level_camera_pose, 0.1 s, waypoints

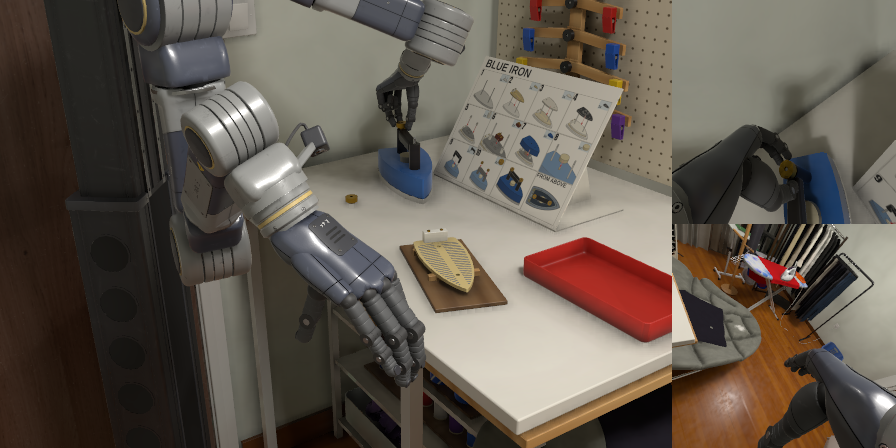R 4 401 616, 0 100 0, 88 0 -48, 96, tips 15 -12 123, 21 106 124, 4 106 125, -13 107 122, -28 104 102. L 130 493 1665, 0 100 -1, 51 -1 -86, 29, tips 15 -25 124, 24 -68 125, 6 -69 125, -10 -41 60, -22 -40 55. Base. Camera 1441, -2 41 91, 100 4 0
R501600404500600500588500452096t500500500i500500500m500500500r500500500l500500500 L533623666500600499551499414029t500500500i500500500m500500500r500500500l500500500 B500500500

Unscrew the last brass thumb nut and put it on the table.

L532623666500600499521499402029i499500500m499500499r500502504l501502503
